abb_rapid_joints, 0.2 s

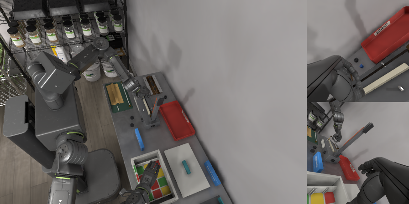R joints 119 119 -122 125 124 -47 -56, 365 -340 1041, 31 33 -89, 61 65 45, 81, tips 13 -11 103, 18 89 104, 3 89 105, -11 90 102, -24 88 86. L joints 98 44 -116 117 46 -67 94, 519 150 960, 0 -1 -100, -99 -11 0, 0, tips 15 -33 90, 16 -45 91, 5 -37 56, -8 -35 50, -18 -34 45. Torso joints 761. Base. Camera 232 -575 1978, 26 54 -80, 93 -35 7
T_ROB_R: MoveAbsJ [119.3,118.7,-121.8,125.1,124.0,-46.5,-56.3], vmax, fine, tool0;
T_ROB_R: g_MoveTo 80.6;
T_ROB_R: Set_thumb [13.0,-10.7,103.2];
T_ROB_R: Set_index [18.2,89.4,104.1];
T_ROB_R: Set_middle [3.1,89.2,105.4];
T_ROB_R: Set_ring [-10.8,90.3,102.1];
T_ROB_R: Set_little [-23.6,87.6,85.9];
T_ROB_L: MoveAbsJ [97.9,43.8,-115.8,116.6,46.0,-66.5,94.3], vmax, fine, tool0;
T_ROB_L: g_MoveTo 0.0;
T_ROB_L: Set_thumb [14.7,-32.7,90.2];
T_ROB_L: Set_index [16.2,-45.4,91.1];
T_ROB_L: Set_middle [5.5,-37.4,56.2];
T_ROB_L: Set_ring [-8.4,-35.4,50.1];
T_ROB_L: Set_little [-18.2,-33.7,44.9];
Set_torso [761.5];
Set_base [0.0,0.0,0.0];

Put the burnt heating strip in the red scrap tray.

T_ROB_R: Set_thumb [13.1,-10.3,103.6];
T_ROB_R: Set_index [18.1,89.4,104.1];
T_ROB_R: Set_middle [3.2,89.4,105.4];
T_ROB_R: Set_ring [-10.8,90.4,102.1];
T_ROB_R: Set_little [-23.5,87.8,86.0];
T_ROB_L: Set_thumb [14.8,-34.9,89.1];
T_ROB_L: Set_index [15.9,-43.3,90.2];
T_ROB_L: Set_middle [5.5,-37.5,55.5];
T_ROB_L: Set_ring [-8.4,-35.4,50.2];
T_ROB_L: Set_little [-18.0,-33.7,44.9];
